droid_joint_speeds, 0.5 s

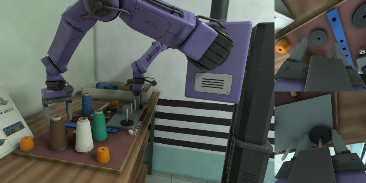R joints 107 33 55 117 -68 -71 89, 404 -98 43, 0 1 -100, 17 -99 -1, 59. L joints 121 28 25 81 -29 -63 10, 577 293 72, 0 0 -100, -46 -89 0, 69. Torso joints 736. Base. Camera 62 762 341, 37 -90 -23, -92 -38 3

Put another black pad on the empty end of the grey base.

[-0.01, -0.01, 0.00, -0.02, -0.01, 0.01, -0.01, 0.27, 0.00, 0.00, 0.00, -0.01, 0.00, 0.00, 0.00, 0.26, 0.000, 0.000, 0.000, 0.000]
